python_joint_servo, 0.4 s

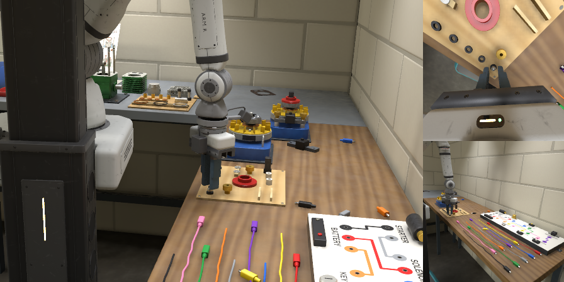R joints 104 32 140 1 8 -51, -18 -323 29, 0 0 -100, -81 -59 0, 20. Torso joints 548. Base. Camera -1195 -299 473, 96 -2 -28, -1 -100 4
arm.servo_j([1.809, 0.551, 2.450, 0.025, 0.137, -0.893])
arm.gripper.move(0.020)
torso.move(0.548)
base.move(0.000, 0.000, 0.000)

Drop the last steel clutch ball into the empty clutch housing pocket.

arm.servo_j([1.807, 0.582, 2.442, 0.004, 0.119, -0.870])
